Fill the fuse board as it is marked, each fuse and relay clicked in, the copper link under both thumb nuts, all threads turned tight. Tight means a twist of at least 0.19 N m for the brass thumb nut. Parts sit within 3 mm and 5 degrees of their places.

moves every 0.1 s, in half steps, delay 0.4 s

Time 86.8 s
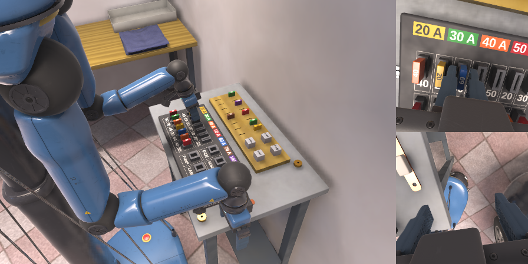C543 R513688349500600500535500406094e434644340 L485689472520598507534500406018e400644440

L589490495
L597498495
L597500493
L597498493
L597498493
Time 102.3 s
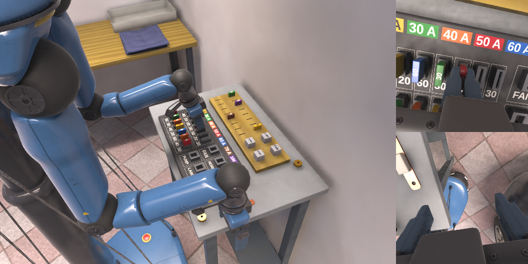C543 R512688349500600500535500406094e434644340 L490689458521597508534500406008e401644441

hold
hold
hold
hold
hold
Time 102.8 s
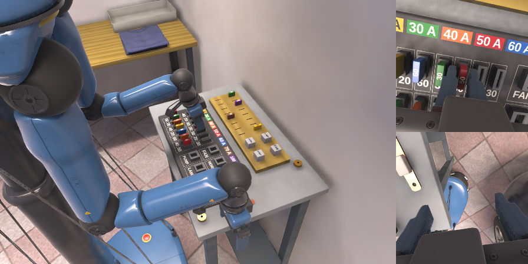C543 R512688349500600500535500406094e434644340 L490689458520598507534500406018e401645441

L500482498
L506466499
L533466502
L564478502
L584488504
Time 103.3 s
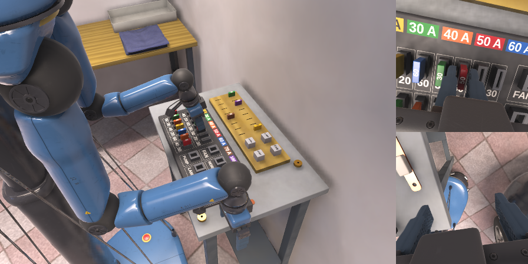C543 R513688349500600500535500406094e434644340 L490688458520598507534500406018e401644441

L595496504
L596500503
L595498504
L593498504
L593498504
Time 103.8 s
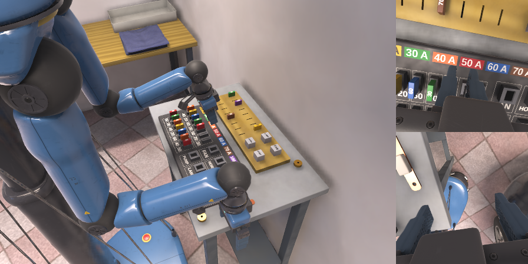C543 R512688349500600500535500406094e434644340 L505682458520598507534500406018e414644443

L591500505
L584504504
L567514501
L547524501
L527528501
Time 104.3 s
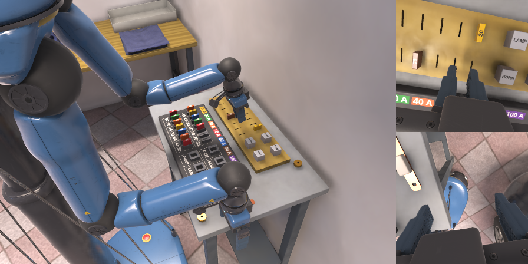C543 R512688349500600500535500406094e434644340 L531682459519598507534500406018e439637446

L510524500
L502514500
hold
hold
L500512500
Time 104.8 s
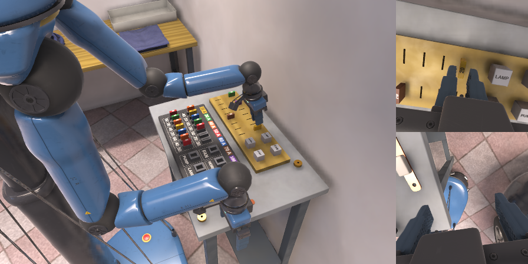C543 R513688349500600500535500406094e434644340 L546687459519598507534500406018e454628447

L502524500
L502526500
L500522502
L500516500
L500508500
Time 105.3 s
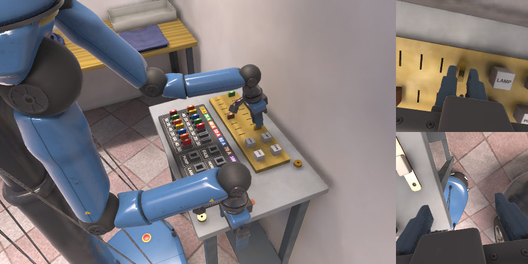C543 R512688349500600500535500406094e434644340 L546690459520598507534500406018e455628447

L500502500
hold
L500500500500500500482
hold
hold
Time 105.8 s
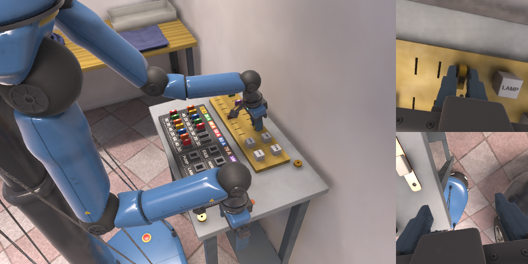C543 R512688349500600500535500406094e434644340 L546695459520598507534500406018e456627447

hold
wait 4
L500480500
L498456498
L487436498
L473426495
